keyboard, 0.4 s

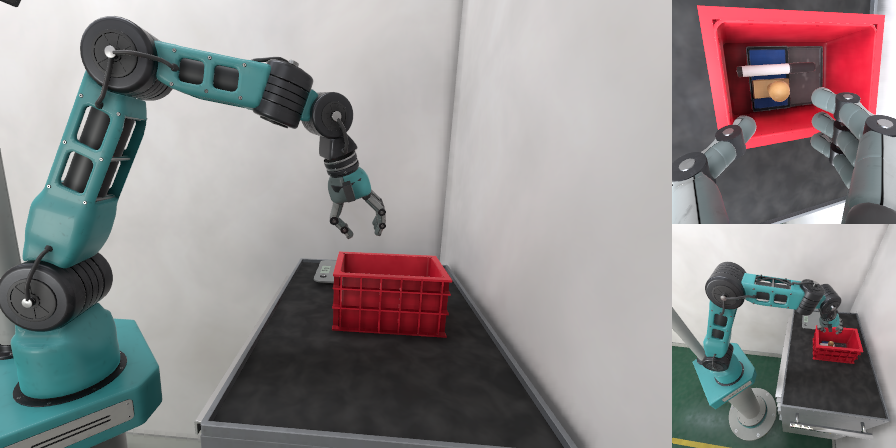R 56 149 653, 32 91 26, 95 -32 -7, 41, tips 0 -29 121, 19 26 123, 0 27 123, -19 27 123. Camera 350, 0 21 98, 100 -2 0

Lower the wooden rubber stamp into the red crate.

esc
